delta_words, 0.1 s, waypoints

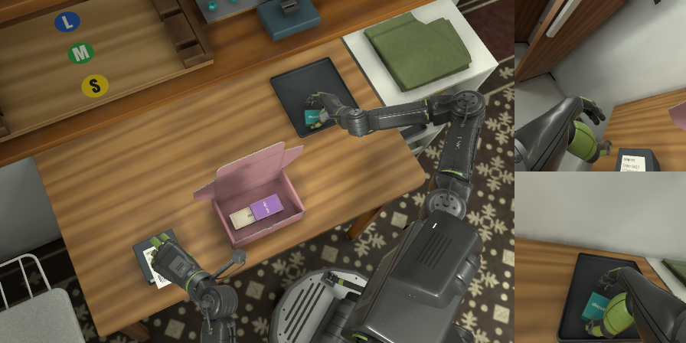R 273 1495 804, -41 91 4, -9 -9 99, 62, tips 15 9 125, 24 85 126, 6 85 125, -10 40 66, -21 39 59. L -132 1246 299, -29 87 41, 72 48 -50, 36, tips 15 -21 124, 24 -72 125, 6 -73 125, -10 -40 66, -21 -39 59. Base. Camera 1526, 6 93 37, 100 -6 0

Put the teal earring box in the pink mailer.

R left 1 down 3 away 7 ccw 1 open 1t500500500i500499499m500501500r500500500l500499500 L right 0 tipaway 0 close 1t500499500i500500500m500500500r500500500l501500500 B500499501
